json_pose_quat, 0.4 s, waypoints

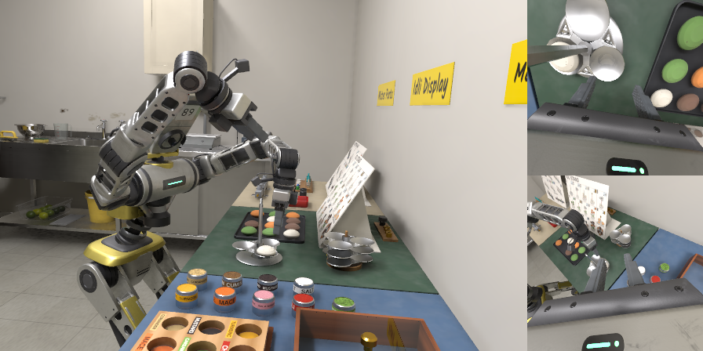R 545 -267 374, 30 76 -58, 93 -37 0, 32. L 488 18 80, -7 -3 -100, -29 96 -1, 66. Base. Camera 947 -1058 441, -43 89 -17, 90 44 4
{"right": {"position": [0.545, -0.267, 0.374], "rotation": [0.258, -0.736, -0.500, -0.377], "gripper": 0.032}, "left": {"position": [0.488, 0.018, 0.080], "rotation": [0.038, 0.146, -0.988, 0.009], "gripper": 0.066}, "base": [0.000, 0.000, 0.000]}

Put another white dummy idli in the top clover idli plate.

{"right": {"rotation": [0.257, -0.736, -0.500, -0.377]}, "left": {"position": [0.421, 0.151, 0.077], "rotation": [0.039, 0.331, -0.943, 0.014]}}
